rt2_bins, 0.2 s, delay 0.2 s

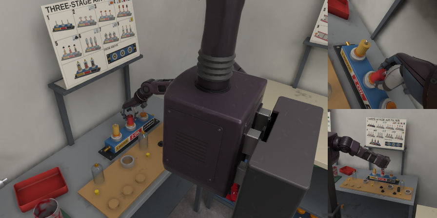R 543 -333 113, 0 0 -100, 94 34 0, 27, tips 12 18 104, 20 57 106, 5 57 105, -9 36 47, -19 36 43. Base. Camera -91 410 852, 42 -70 -58, -85 -53 2

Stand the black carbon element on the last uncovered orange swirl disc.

0 128 128 128 128 128 128 128 129 128 128 128 128 128 128 128 128 128 127 130 128 128 128 128 128 128
